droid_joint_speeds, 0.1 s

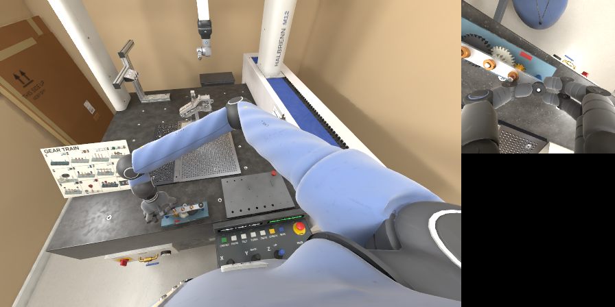R joints 75 0 -104 101 -78 -17 80, 522 205 67, 0 1 -100, -35 94 1, 18, tips 0 -22 159, 15 18 159, -15 19 160. Torso joints 921. Base. Camera 133 -25 872, 63 -19 -75, -28 -96 0

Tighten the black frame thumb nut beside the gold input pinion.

[0.12, -0.03, -0.13, 0.02, 0.17, 0.11, -1.73, 0.85, 0.000, 0.000, 0.000, 0.000, 0.000, 0.000, 0.000, 0.000, 0.000, -0.002, 0.000, 0.000, 0.00]
